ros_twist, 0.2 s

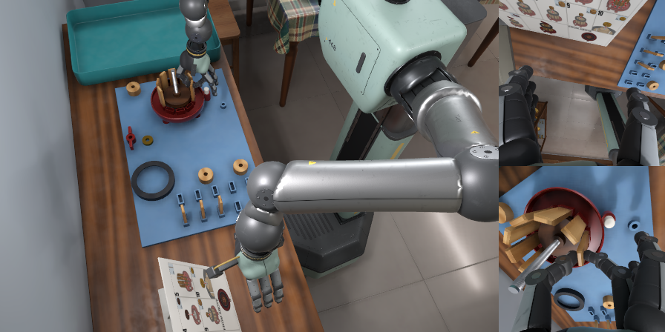R 434 -330 139, 14 -7 -99, -89 43 -16, 4, tips 0 -13 145, 23 78 145, 0 9 147, -23 78 145. L 532 358 347, 0 0 -100, 0 -100 0, 126, tips 0 76 145, 23 -74 147, 0 -74 147, -23 -74 147. Base. Camera 664 555 1183, -23 -44 -87, -91 40 4

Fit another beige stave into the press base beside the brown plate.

right_twist: {linear: {x: 0.000, y: 0.000, z: 0.000}, angular: {x: 0.00, y: 0.00, z: 0.00}}
right_gripper: {position: 0.008}
right_thumb: {thumb_x: 0.000, thumb_y: -0.028, thumb_z: 0.010}
right_index: {index_x: 0.000, index_y: 0.000, index_z: 0.000}
right_middle: {middle_x: 0.000, middle_y: 0.040, middle_z: 0.014}
right_ring: {ring_x: 0.000, ring_y: 0.000, ring_z: 0.000}
left_twist: {linear: {x: 0.000, y: 0.000, z: 0.000}, angular: {x: 0.00, y: 0.00, z: 0.00}}
left_gripper: {position: 0.126}
left_thumb: {thumb_x: 0.000, thumb_y: 0.000, thumb_z: 0.000}
left_index: {index_x: 0.000, index_y: 0.000, index_z: 0.000}
left_middle: {middle_x: 0.000, middle_y: 0.000, middle_z: 0.000}
left_ring: {ring_x: 0.000, ring_y: 0.000, ring_z: 0.000}
cmd_vel: {linear: {x: 0.000, y: 0.000}, angular: {z: 0.00}}
